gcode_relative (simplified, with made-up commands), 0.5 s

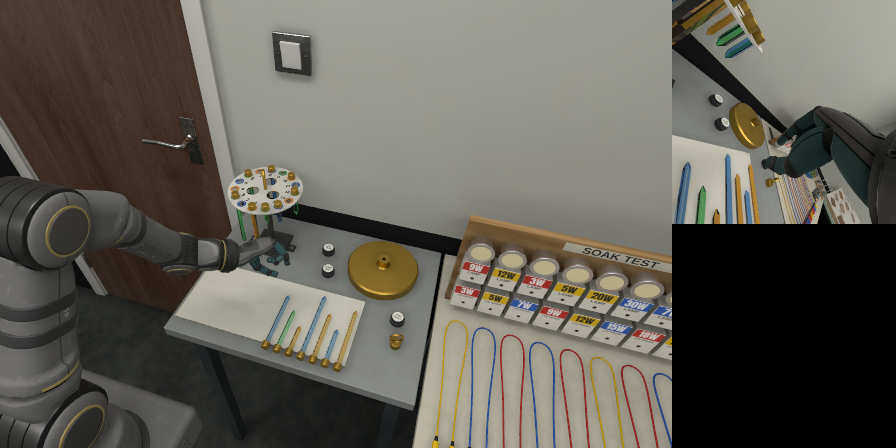R 481 -125 166, 17 -47 -87, 73 -53 43, 12, tips 13 22 104, 13 56 105, 5 37 62. Base. Camera -36 -402 847, 69 21 -69, 30 -95 1

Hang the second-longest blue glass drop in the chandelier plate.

G91 G1 X-83.3 Y12.1 Z-64.1 A14.2 B-8.8 C-25.5 S10.9
